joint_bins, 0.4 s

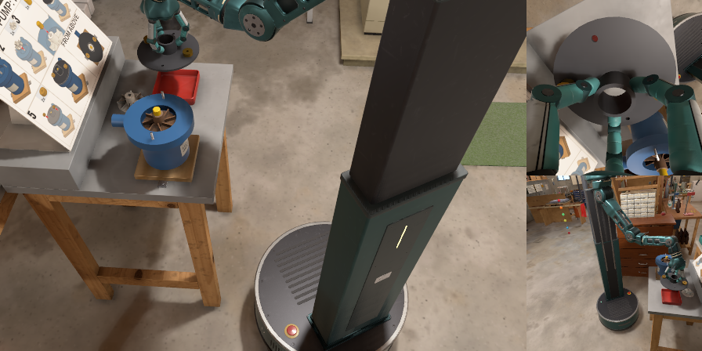R joints -34 36 63 -17 -63 -152, 559 285 188, -1 0 -100, -99 -16 1, 42, tips 0 -29 152, 26 15 152, -26 15 152. Torso joints 835. Base. Camera -533 507 1050, 54 -25 -81, -42 -91 0

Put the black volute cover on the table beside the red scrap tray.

131 131 108 131 146 125 47 128 128 128 128 128 128 128 128 128 128 128 128 128
